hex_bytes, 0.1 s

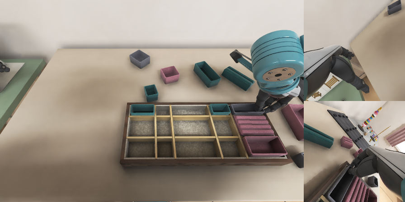R 323 342 227, 5 100 -4, 99 -4 17, 0, tips 15 39 125, 20 55 125, 4 53 126. L -427 269 253, 0 100 0, 0 0 -100, 96, tips 15 12 123, 21 -106 124, 4 -106 125. Base. Head 0 54. Camera 394, 0 81 59, 100 0 0

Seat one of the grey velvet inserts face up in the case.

7FD8007F6800800800FC58007EB80380180F7FF803810801800800800800800800000800800800800800800800800800800800800800800
